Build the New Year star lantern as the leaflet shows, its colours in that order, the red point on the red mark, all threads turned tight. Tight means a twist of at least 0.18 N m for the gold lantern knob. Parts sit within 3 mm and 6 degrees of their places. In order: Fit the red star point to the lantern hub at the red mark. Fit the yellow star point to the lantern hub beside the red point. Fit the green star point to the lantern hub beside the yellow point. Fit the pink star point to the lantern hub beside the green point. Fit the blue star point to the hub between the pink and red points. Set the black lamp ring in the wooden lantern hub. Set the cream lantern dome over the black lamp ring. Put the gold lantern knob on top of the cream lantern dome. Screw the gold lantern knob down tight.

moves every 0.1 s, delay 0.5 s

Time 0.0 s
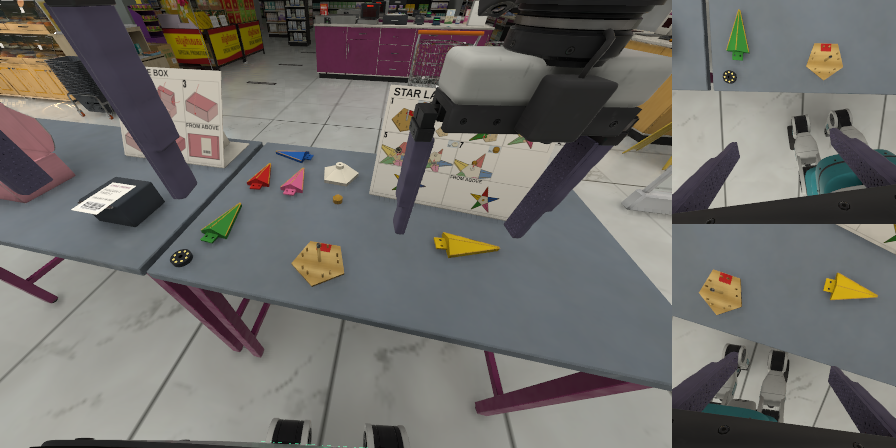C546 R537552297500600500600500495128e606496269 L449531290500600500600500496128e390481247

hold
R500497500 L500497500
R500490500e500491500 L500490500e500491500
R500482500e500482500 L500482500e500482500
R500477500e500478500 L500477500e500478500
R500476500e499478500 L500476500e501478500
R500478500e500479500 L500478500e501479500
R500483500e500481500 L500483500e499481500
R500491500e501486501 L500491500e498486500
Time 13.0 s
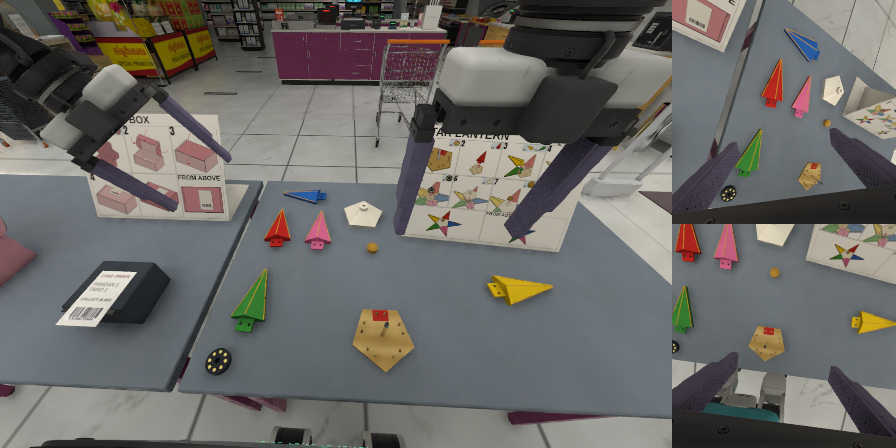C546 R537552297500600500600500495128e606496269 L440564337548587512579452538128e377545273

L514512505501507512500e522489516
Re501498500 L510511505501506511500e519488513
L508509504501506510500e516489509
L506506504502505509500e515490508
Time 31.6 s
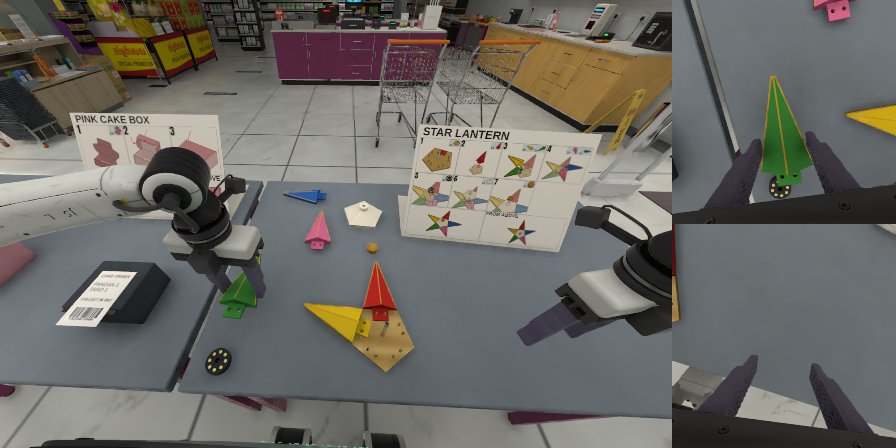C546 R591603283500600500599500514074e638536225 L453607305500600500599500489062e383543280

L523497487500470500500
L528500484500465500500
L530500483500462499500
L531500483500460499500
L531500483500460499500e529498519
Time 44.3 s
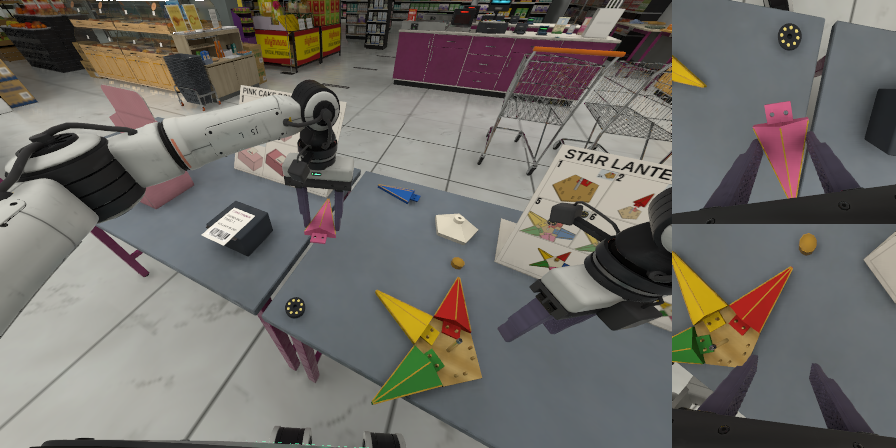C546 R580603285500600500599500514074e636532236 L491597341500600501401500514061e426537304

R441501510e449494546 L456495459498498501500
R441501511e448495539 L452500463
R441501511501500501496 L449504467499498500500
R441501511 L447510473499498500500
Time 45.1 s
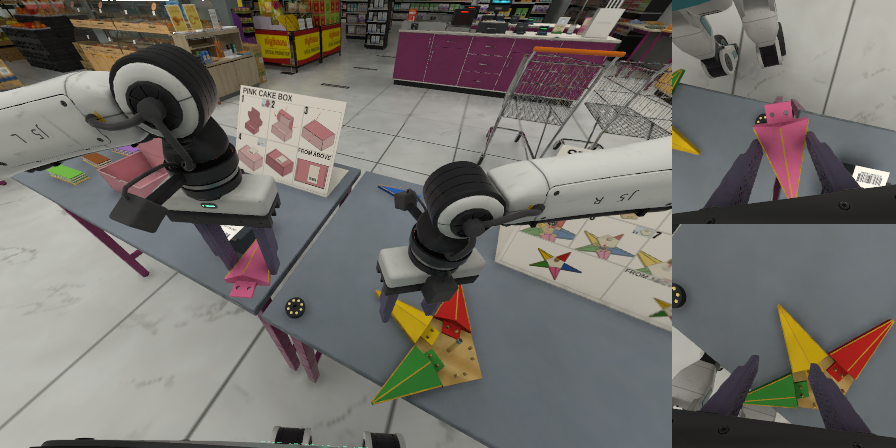C546 R529604293501600499599499514071e600518285 L462583302500600501400500509061e390530286

R447501511e451506503 L453527500500499500500
R460501508e463505500 L463522501
R473500506 L475515501501499501500
R487500504 L488507500
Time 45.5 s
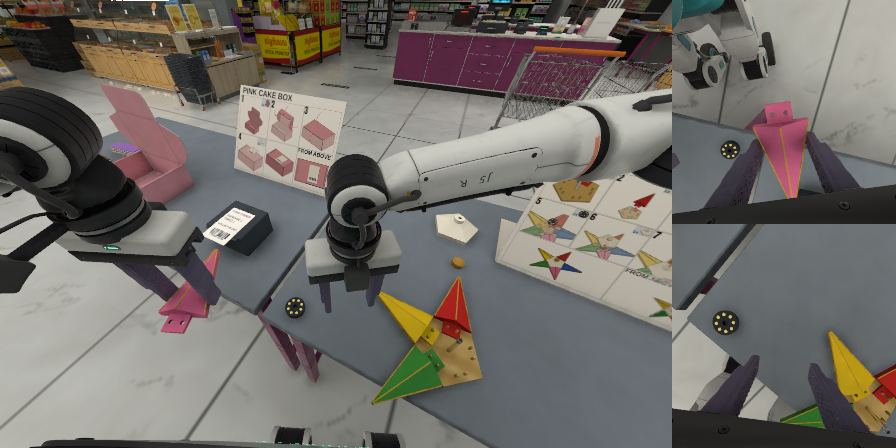C546 R503605298501600499599499514070e575520296 L439589292501600501400501506061e370535262

hold
hold
R500500501
L500500501
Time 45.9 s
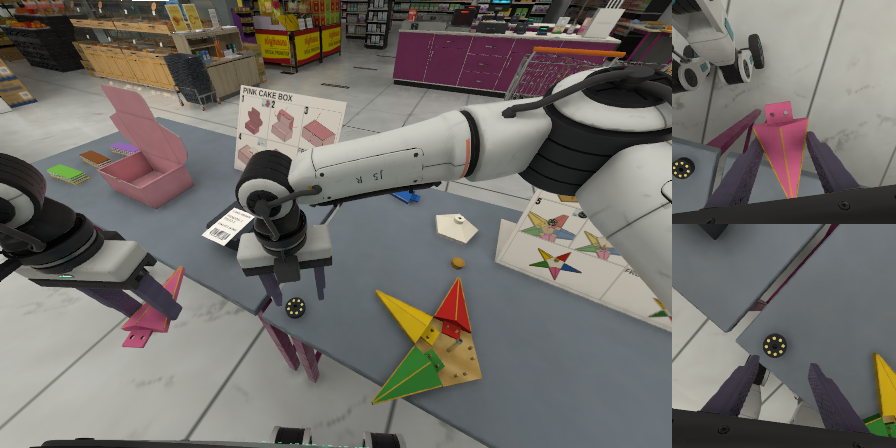C546 R481606301501600499599499514070e554522298 L419601291501600500400501505061e363537240

hold
R500500501
hold
R501500501
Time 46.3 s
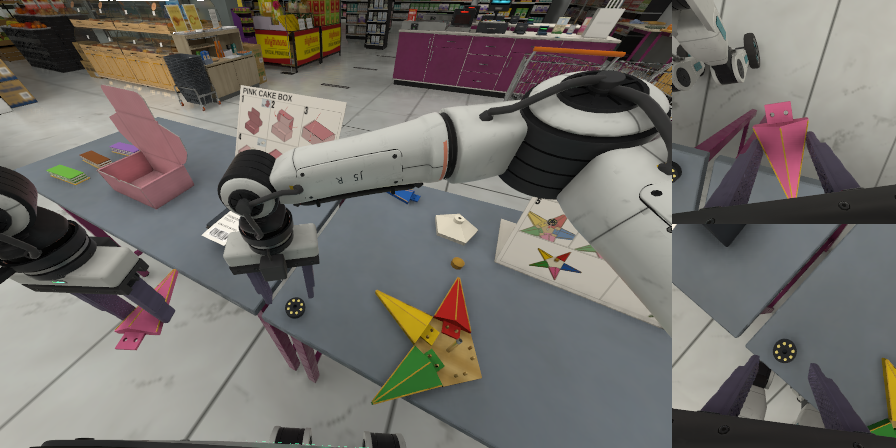C546 R477606302500600500599500514070e550523298 L415603291500600500400500504061e363537237

hold
hold
hold
R500511501
R500522501
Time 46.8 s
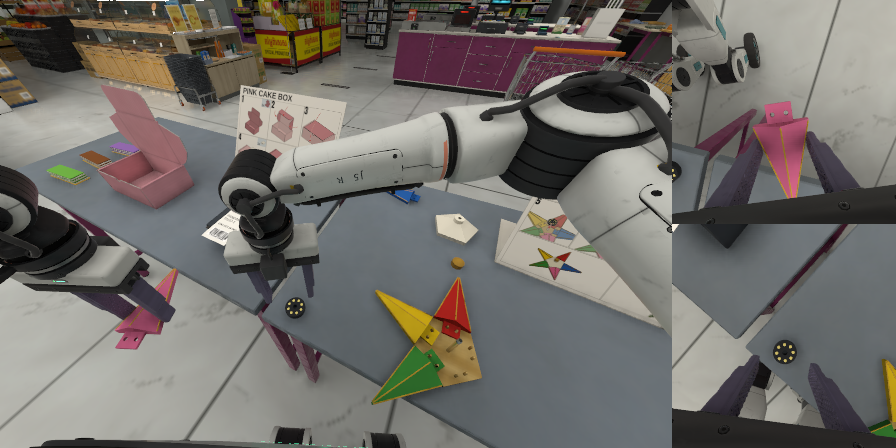C546 R477606303500600500599500514070e550523298 L415603291500600500400500504061e363537237

R500529501
R499529501
R500525501
R500519501
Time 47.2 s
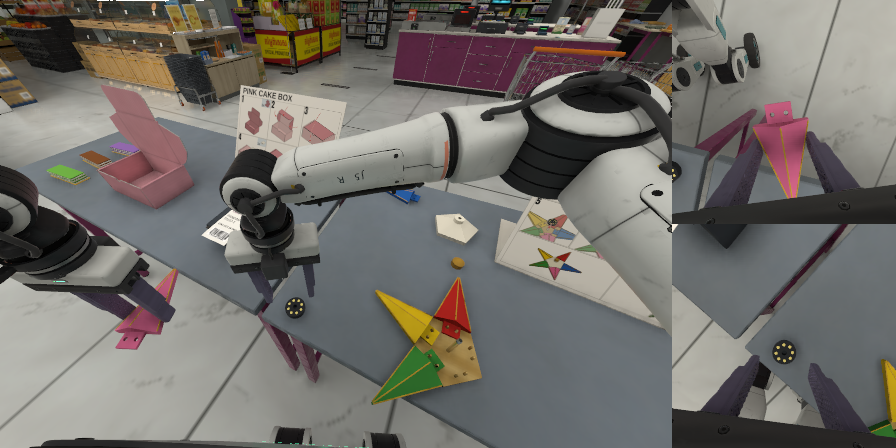C546 R478606303500600500599500514070e551523298 L415603291500600500400500504061e363537237

R500511500
hold
hold
R500499500500500500460
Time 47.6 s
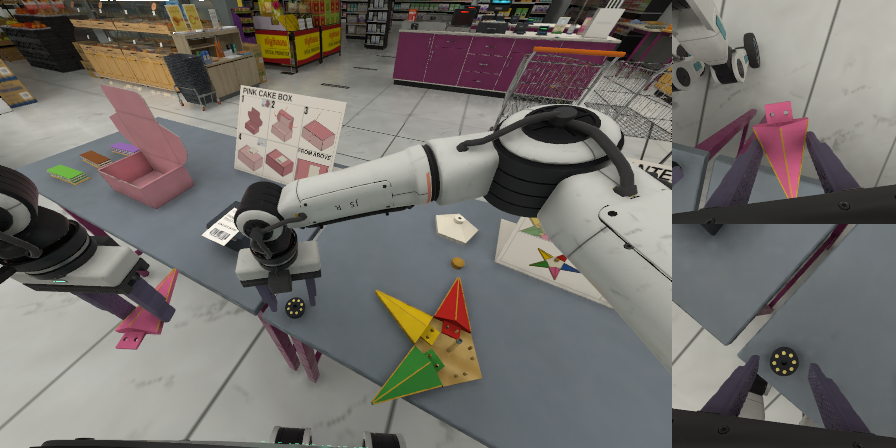C546 R477619303500600500599500514070e549529298 L415603291500600500400500504061e363537237

R500500500500500500460
R500500500500500500460
hold
R500500500500500500466
hold
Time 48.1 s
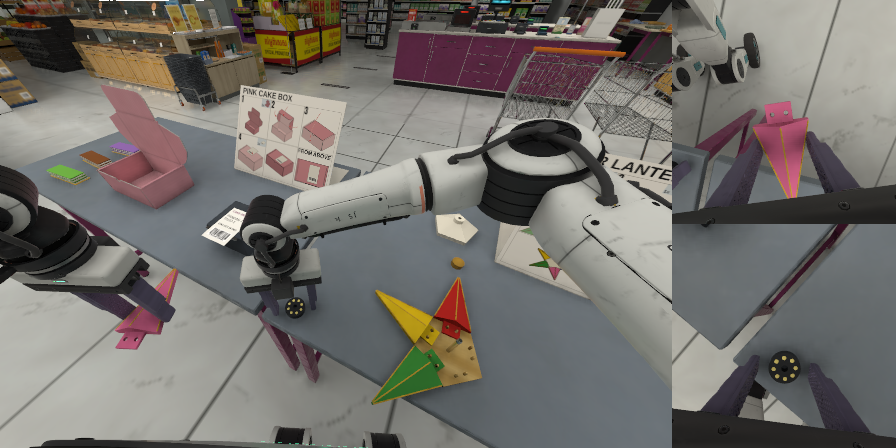C546 R477623303500600500599500514070e548532298 L415603291500600500400500504061e363537237

R500498500
R500488500
R500477500
R500466500
R501459500
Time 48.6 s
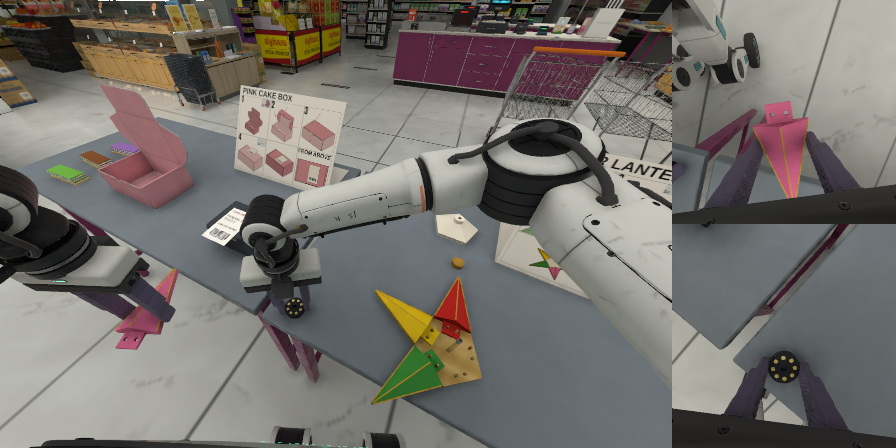C546 R477623304500600500599500514042e548532298 L415603291500600500400500504061e363537237

R501465500
R500476500
R500488500
R500496500
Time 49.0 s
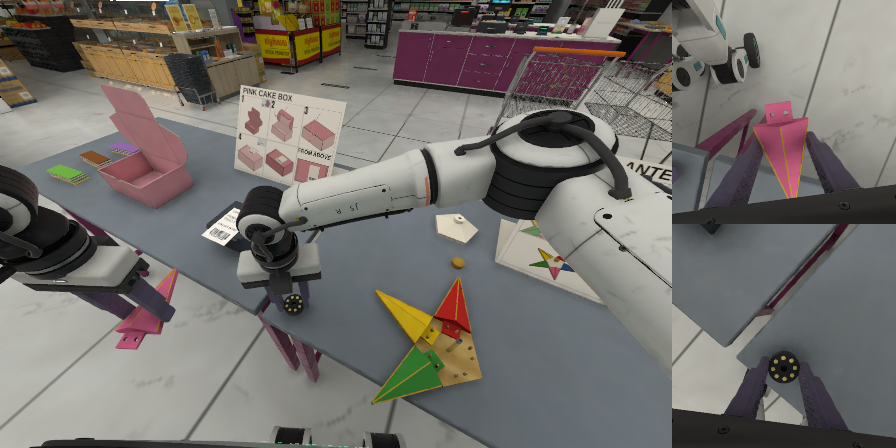C546 R477619304500600500599500514042e549529298 L415603291500600500400500504061e363537237

hold
hold
hold
R513500498 L506491501500502500500
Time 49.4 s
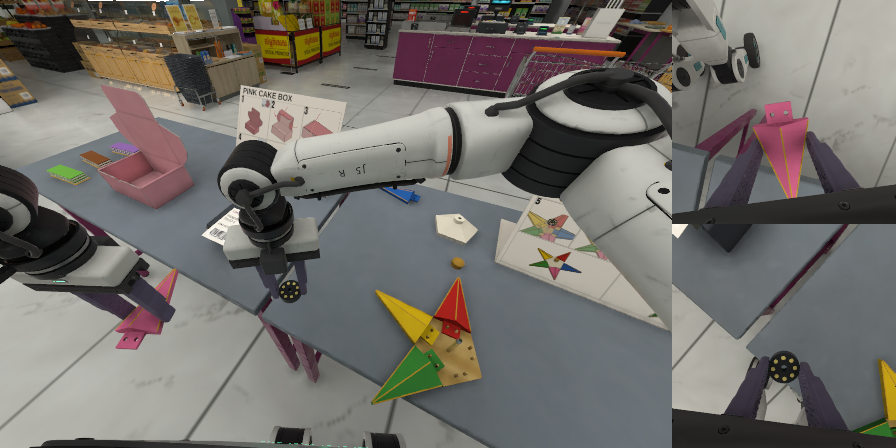C546 R478603304500600500599500514042e551522298 L415603291500600500400500504061e363537237

R528500497e528495501 L513480502500504500500
R544500496e543492499 L521469504499506500500
R555500494499501500500e552494496 L528464506499508500500
R559500494e557497492 L538466508499510500500
R557501494e553497488 L545474509500510500500
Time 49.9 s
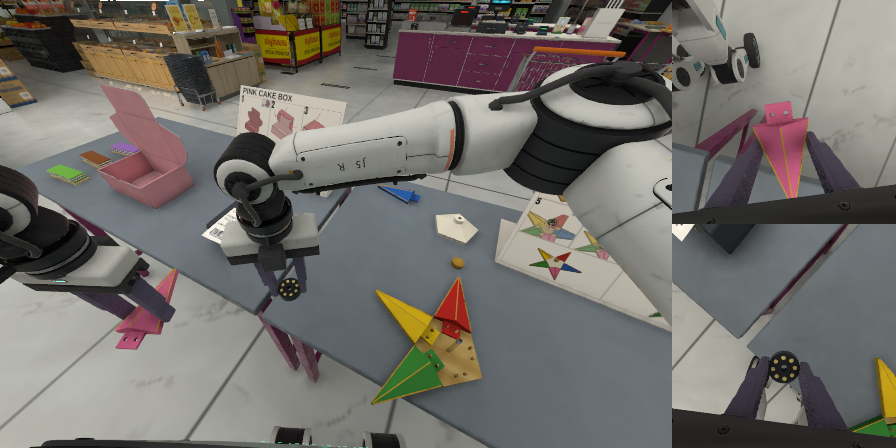C546 R478602304500600500599500514042e551521297 L415603291500600500400500504061e363537237

R544501495 L550487510500510500500
R530500496 L552499510500510499500e532492551
R515500498 L550513510500510499500
L545525509500510499500
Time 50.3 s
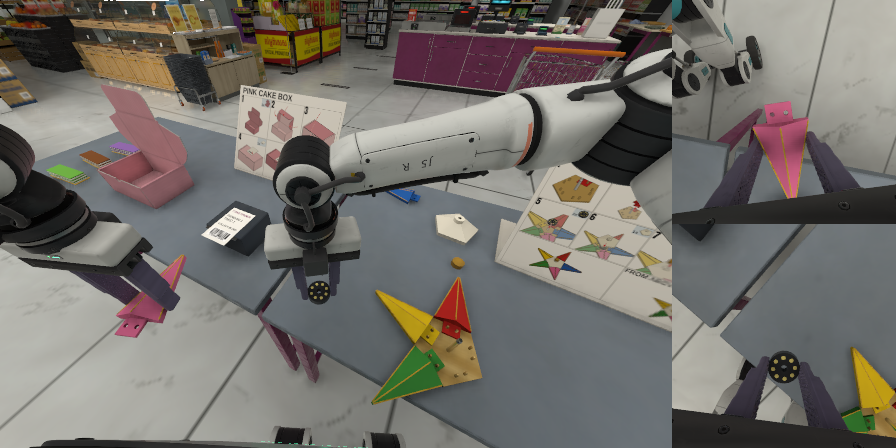C546 R495601302499600501599501514042e569519297 L424590293500600500401500513061e365536248

L537535508500510499500
R500500501500501500500 L529538507501509499500
L520531504501507499500
L513521503501504499500
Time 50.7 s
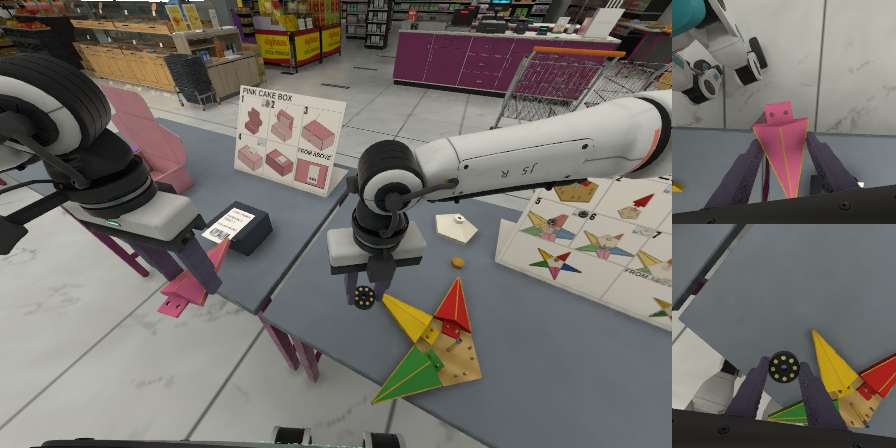C546 R515602299499600500599501514042e588518292 L446584297499600500404500528061e377533273

L506511502
hold
hold
hold
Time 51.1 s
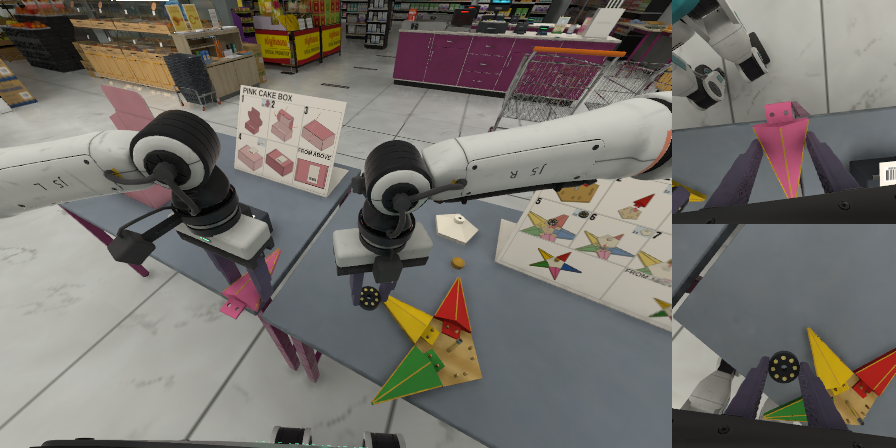C546 R516602299500600500599500513042e589518291 L463597301499600499409500542062e390538287

B500500499
B501500495
B501500486
L500500500 B502500476
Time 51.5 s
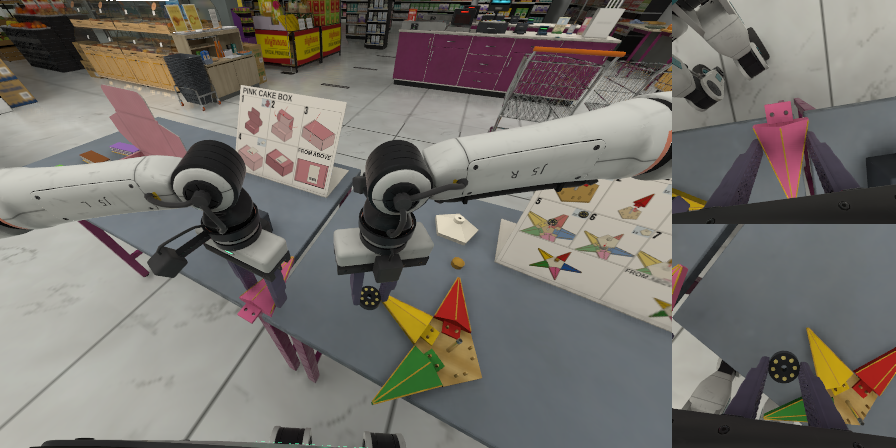C546 R516602299500600500599500513042e589518291 L466603301500600500411500545061e392541288

L501500500500501500500 B503500466
B504500458
R501500500 B505500450
B506500442
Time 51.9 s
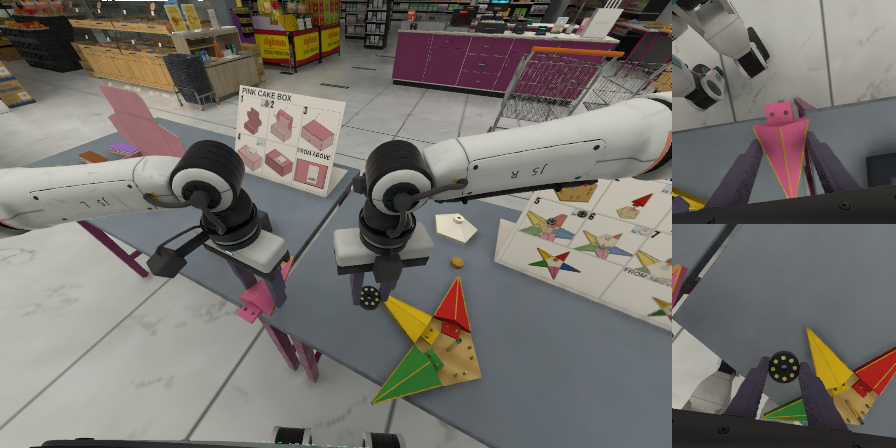C546 R516602299500600500599500513042e589518292 L466603302500600500411500545061e392541288

B506499436
B506499431
L501499500 B506499427
B507500424
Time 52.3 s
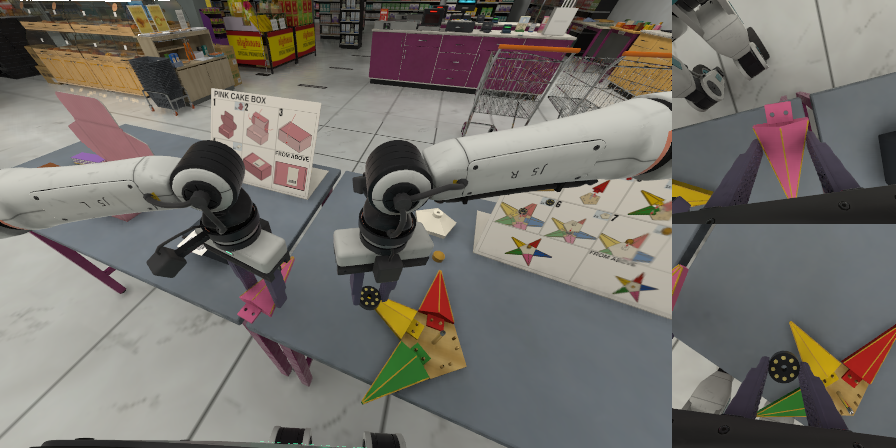C546 R516602299500600500599500513042e589518291 L466603301500600500411500546061e392541288

B507500422
B507500421
B507499422
B507499425
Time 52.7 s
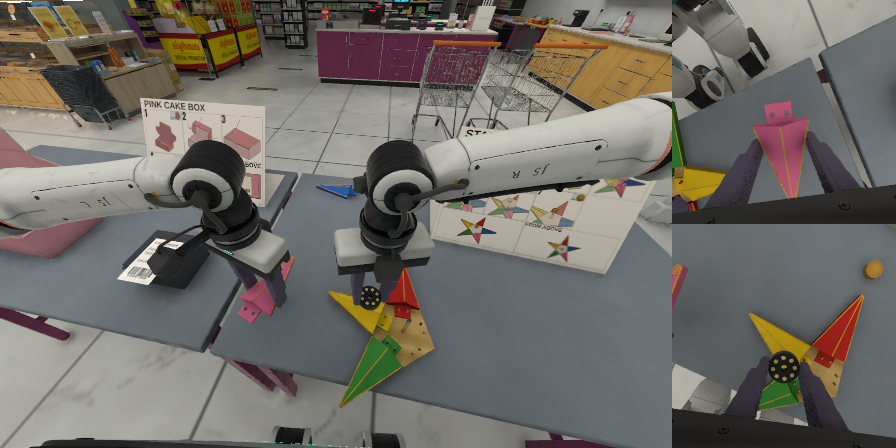C546 R516602299500600500599500513042e589518291 L466603301500600500411500546061e392541288

B507500429
B506500433
B506500439
B505500446
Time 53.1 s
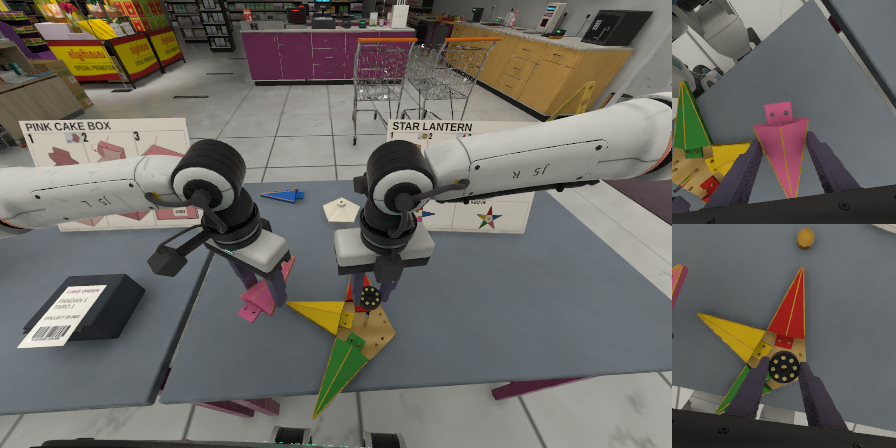C546 R516602299500600500599500513042e589518291 L466603302500600500411500546061e393541289

B504500453
L499500499 B504499462
B503499471
B502500480
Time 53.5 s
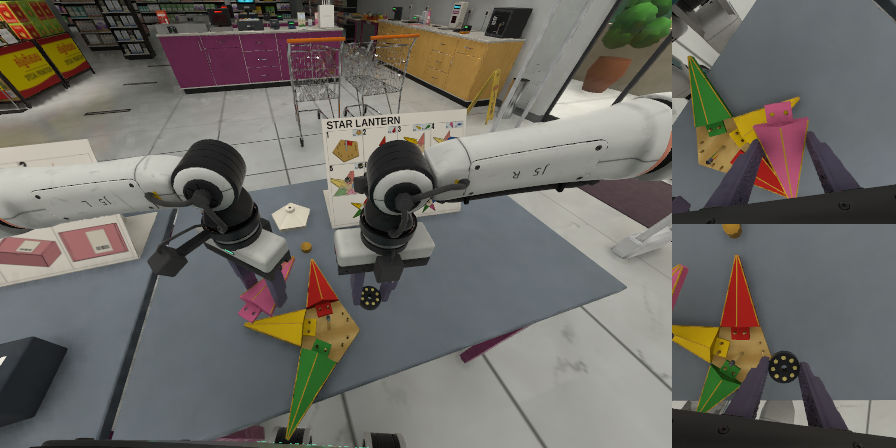C546 R516602299500600500599500513042e589518291 L466603302500600500411500546061e393541289

L499500500 B501501490
R499499500
hold
hold
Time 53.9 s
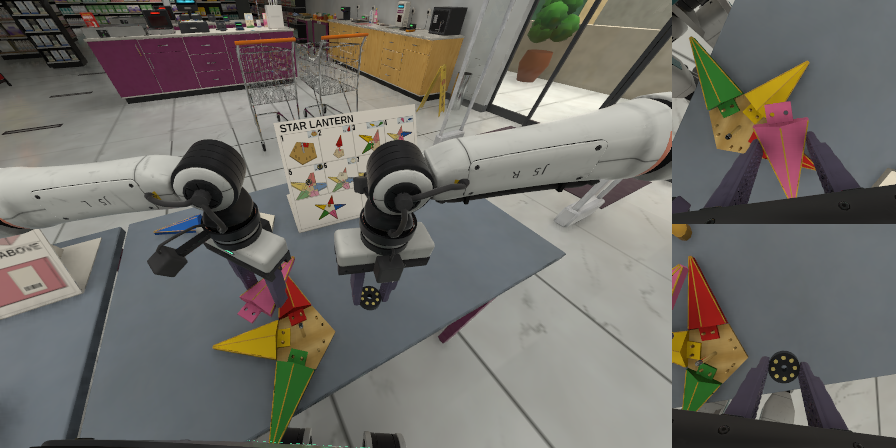C546 R516602299500600500599500513042e589518291 L466603301500600500411500546061e392541289

hold
R512500502500503500500 L505500496500507500500
R527500505500506500500 L512500491500516500500
R542500509500509500500 L520500486500526500500
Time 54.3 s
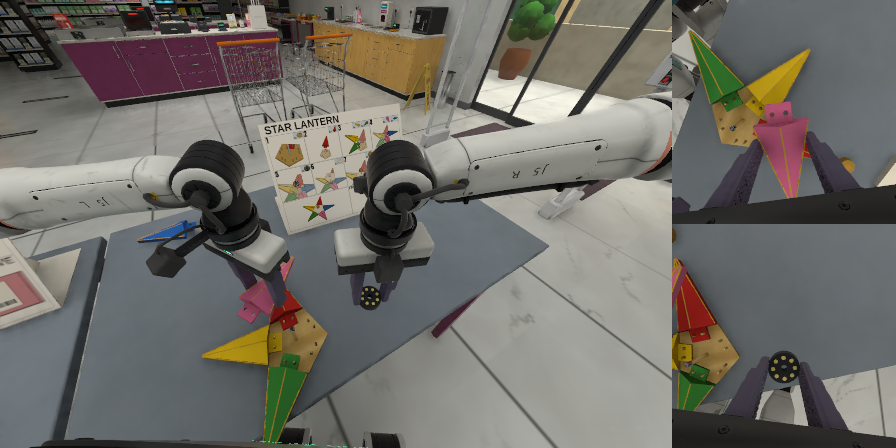C546 R516602299500600500599500513042e589518291 L466603301500600500411500546061e392541288

R553500511500512499500 L526500482500534500500
R559500512500514499500e545503468 L530500479500538500500
R560500512500514500500e543504464 L531500478500541500500
R558500511500513500500e537506464 L532499477500542500500
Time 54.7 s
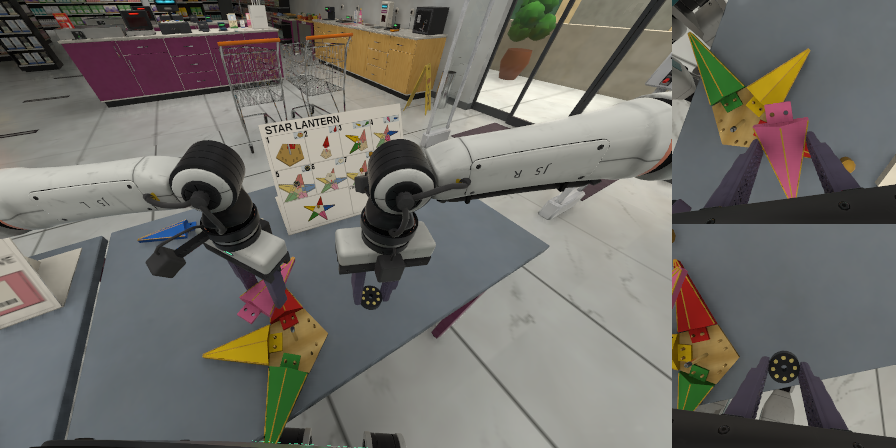C546 R518602300500600500599500511042e591518291 L467603301500600500413500550061e393541289

R554500510500512499500 L532500477499542500500
R542500509500510499500 L531501477499542500500
R528500506500507499500 L530504479499540499500
R514500503 L524519484500531499500
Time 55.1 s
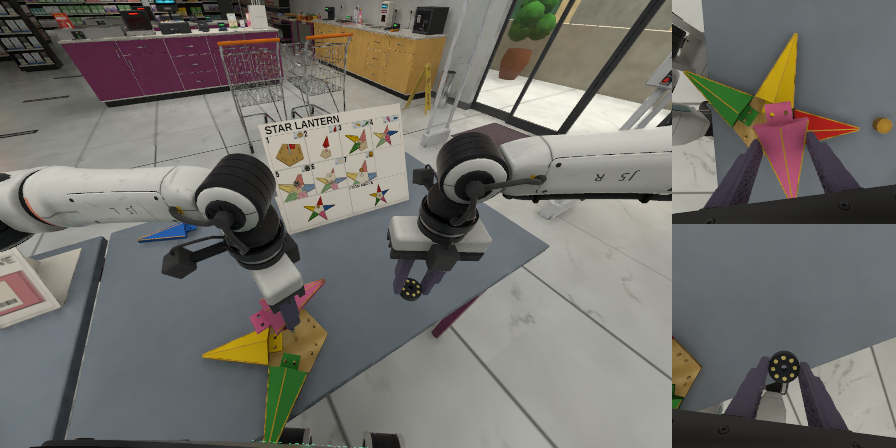C546 R540602304500600500600500493042e609520279 L478603293500600500447500585061e403541295

L516533489500521499500
L508534494500511499500
L502527498
L500515500
